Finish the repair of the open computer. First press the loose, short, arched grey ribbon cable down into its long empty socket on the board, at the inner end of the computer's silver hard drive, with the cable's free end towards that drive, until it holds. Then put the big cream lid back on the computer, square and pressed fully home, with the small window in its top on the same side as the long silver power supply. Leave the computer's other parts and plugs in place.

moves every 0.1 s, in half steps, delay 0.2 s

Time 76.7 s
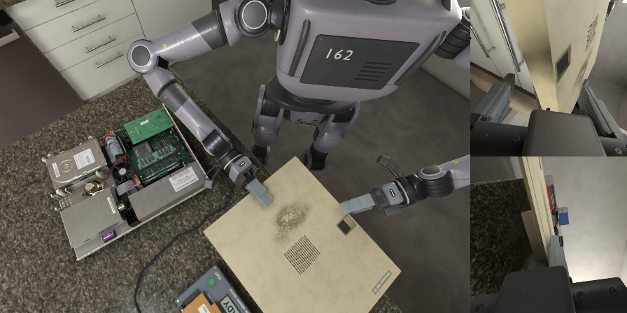C564 R526651288566510426506401492007e442619377 L574658285415547477455412488094e681601321

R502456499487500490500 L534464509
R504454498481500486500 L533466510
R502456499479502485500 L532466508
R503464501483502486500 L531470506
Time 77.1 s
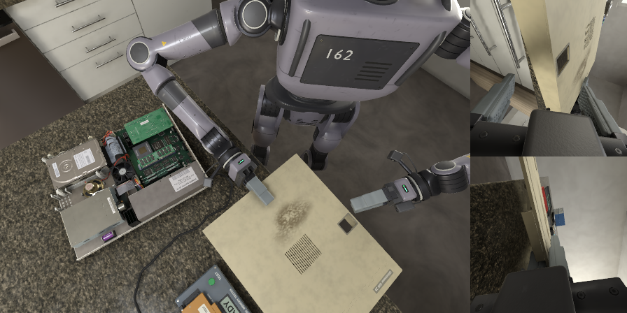C564 R526645288567503425502400497010e441618378 L581651287415547477455412488094e688598326

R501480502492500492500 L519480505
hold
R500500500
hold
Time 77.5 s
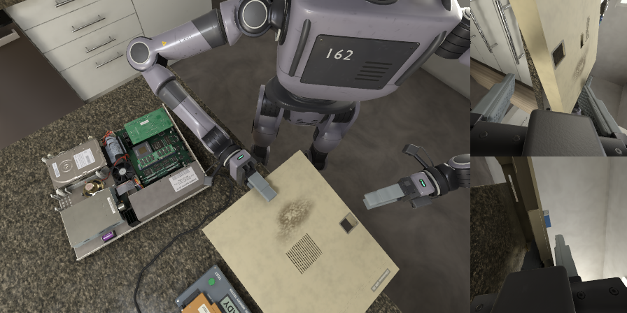C564 R526640288566495425496400504023e441618378 L585647288415547477455412488094e692597331

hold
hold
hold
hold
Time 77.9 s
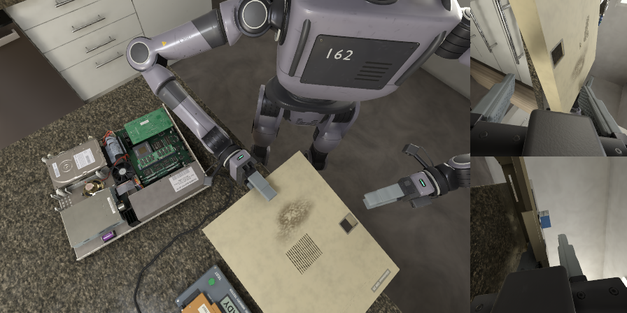C564 R526640288566494425496400504029e441618378 L585647288415547477455412488094e692597331

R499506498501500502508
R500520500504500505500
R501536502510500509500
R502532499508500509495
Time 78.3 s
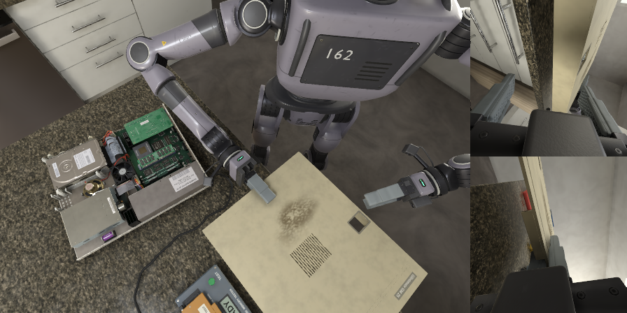C564 R526644288567501425500400499009e441618378 L585647288415547477455412488094e692597331

R500532500508500509476
R501530502509500507500
R501518502
R502506499501500502500
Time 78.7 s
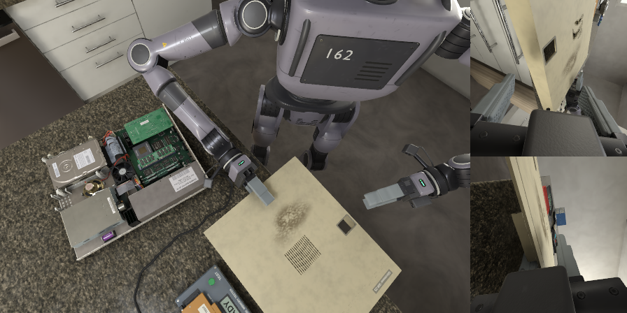C564 R526650288566509426506400493024e441619378 L585647288415547477455412488094e692597331

R500502500
hold
hold
hold
hold
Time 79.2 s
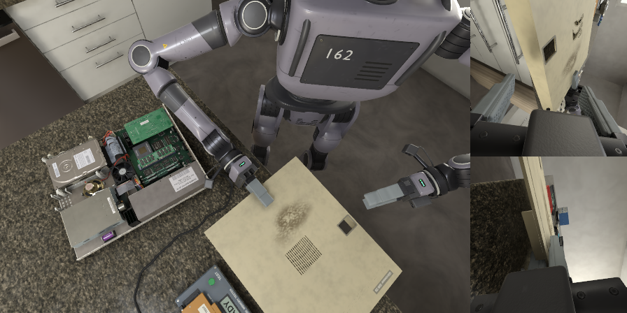C564 R526651288566510426507401492007e442620377 L585647288415547477455412488094e692597331

hold
hold
hold
R497500499
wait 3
R498486501497500497500
R498472501491500493500
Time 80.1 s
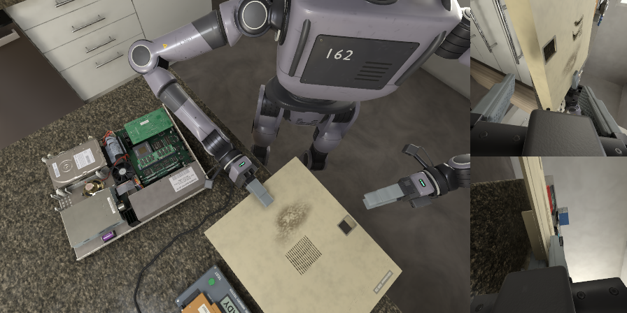C564 R526651288566510426507401492007e442620377 L585647288415547477455412488094e692597331

R499458498486500488500
R504454498481502486500
R504454498480502484500
R502460499480500484500
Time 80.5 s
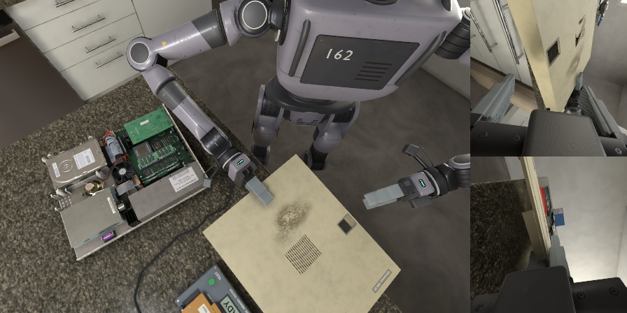C564 R526645288566504425502400497008e441618378 L585647288415547477455412488094e692597331

R503474501
hold
R500494500494502496500
hold
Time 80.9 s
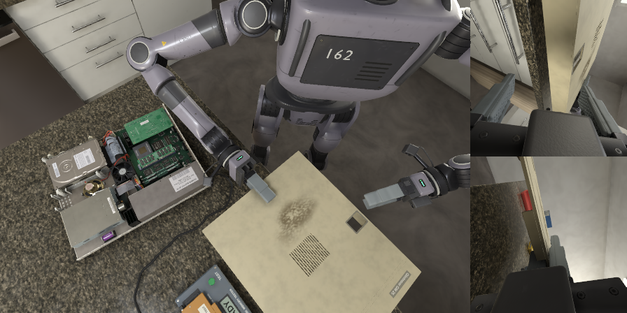C564 R526640288567496425497400503008e441618378 L585647288415547477455412488094e692597331

R503494501493500494500
hold
hold
hold
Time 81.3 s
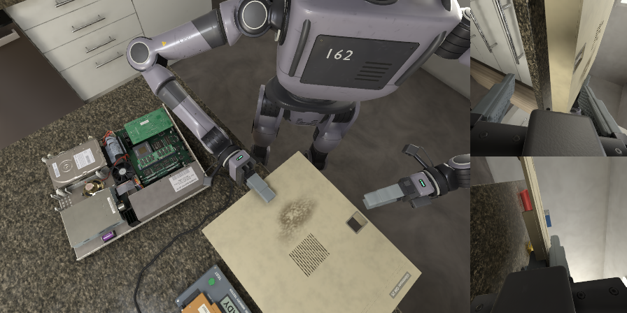C564 R526640288566495425496400504008e441618378 L585647288415547477455412488094e692597331

hold
R503494501
R504492500
hold
R503494501493500494500
hold
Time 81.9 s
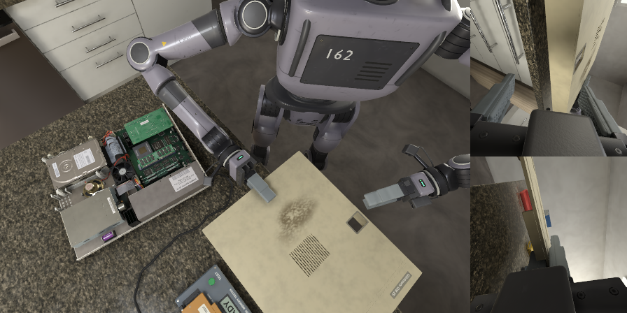C564 R526640288566495425496400504008e441618378 L585647288415547477455412488094e692597331

R500496500494500496500
R493490499495506498500
R476476495492520497500
R461470495491530495500
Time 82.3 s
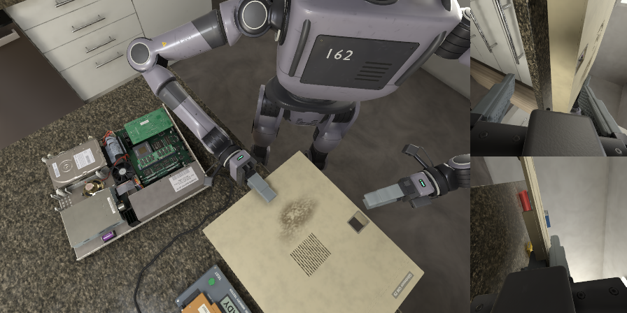C564 R526640288566494425496400504008e441618378 L585647288415547477455412488094e692597331

R455474495491530495500
R453480496494530496500
R449486498493532499500
R449490502493534499500
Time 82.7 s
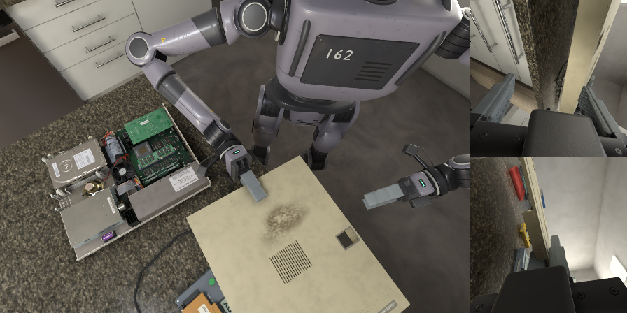C564 R516636286547493412496400505008e440616382 L585647288415547477455412488094e692597331

R449492507490534498500
R446492510490532498500
R443492514493532499500
R442492516493534499500
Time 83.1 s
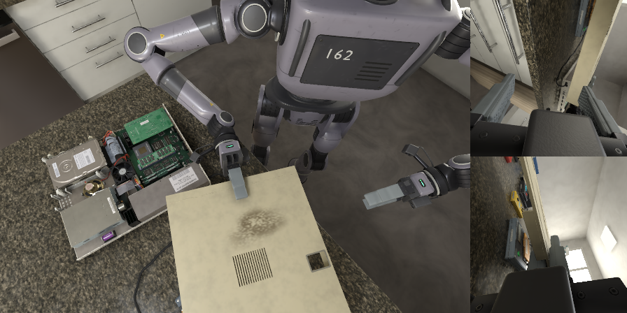C564 R506636287524494403498400506008e440615384 L585647288415547477455412488094e692597331

R443494520491534499500
R443494524492532501500
R443494529492532501500
R442494533492534501500
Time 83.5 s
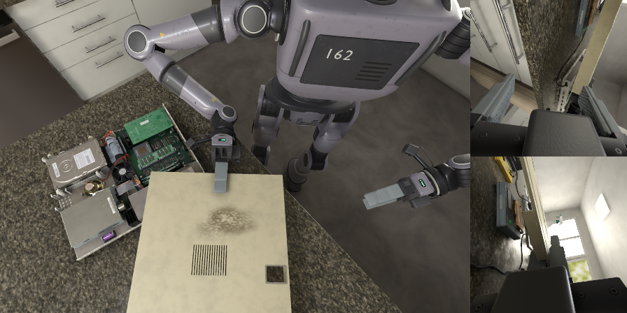C564 R493635290497493400498400507008e439615386 L585647288415547477455412488094e692597331

R446494536493534503500
R446496541494534502500
R446498542493534503500
R448500546493534503500
